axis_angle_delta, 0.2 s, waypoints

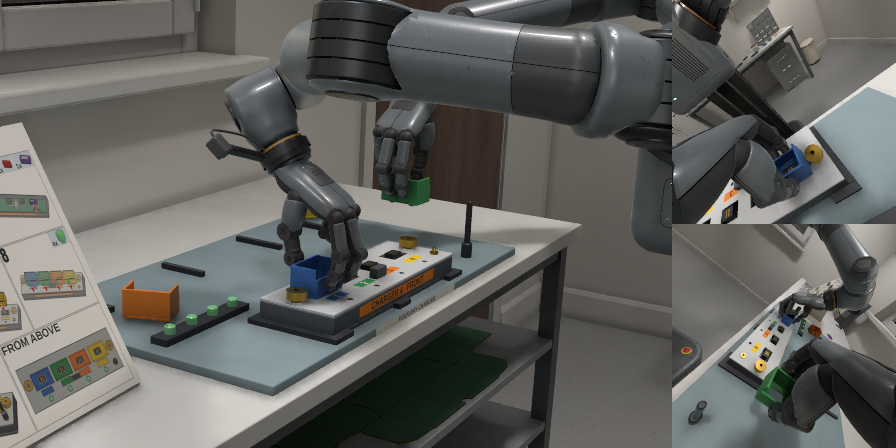R 513 -147 119, -1 1 -100, 9 100 1, 33, tips 17 21 123, 26 70 125, 6 70 124, -14 43 56. L 489 157 68, 0 3 -100, 100 -2 0, 33, tips 17 -22 123, 26 -71 125, 6 -72 124, -14 -43 57. Base. Camera -139 1297 476, 45 -85 -26, -88 -48 4

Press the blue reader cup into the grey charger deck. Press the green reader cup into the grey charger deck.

right position: 0.1 0.1 -0.1; rotation: -0.01 0.10 1.00 0.3; gripper: 1.9; thumb: 0.4 3.2 -1.0; index: -0.1 -1.8 -0.5; middle: 0.0 -1.6 -0.6; ring: 0.0 0.0 0.0
left position: 0.0 0.1 -1.9; rotation: -0.07 1.00 -0.02 0.3; gripper: 1.8; thumb: 0.4 -3.2 -1.0; index: -0.1 1.8 -0.5; middle: 0.0 1.5 -0.5; ring: 0.0 0.0 0.0
